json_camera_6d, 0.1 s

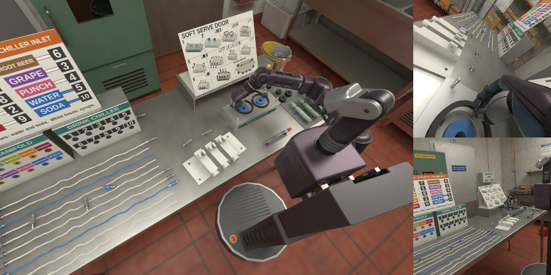R 154 -156 1025, -4 51 86, -96 23 -18, 2, tips 13 31 104, 21 46 105, 6 46 105, -8 36 47, -18 35 43. Base. Camera 1703, 4 -52 -86
{"arm": {"position": [0.154, -0.156, 1.025], "rotation": [0.283, 0.829, -0.482, -0.958, 0.225, -0.175], "gripper": 0.002, "thumb": [0.013, 0.031, 0.104], "index": [0.021, 0.046, 0.105], "middle": [0.006, 0.046, 0.105], "ring": [-0.008, 0.036, 0.047], "little": [-0.018, 0.035, 0.043]}, "base": [0.000, 0.000, 0.000]}

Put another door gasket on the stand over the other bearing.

{"arm": {"position": [0.153, -0.152, 1.030], "rotation": [0.279, 0.871, -0.404, -0.958, 0.225, -0.175], "gripper": 0.000, "thumb": [0.014, 0.047, 0.098], "index": [0.019, 0.040, 0.103], "middle": [0.005, 0.038, 0.101], "ring": [-0.008, 0.035, 0.047], "little": [-0.018, 0.034, 0.044]}, "base": [0.000, 0.000, 0.000]}
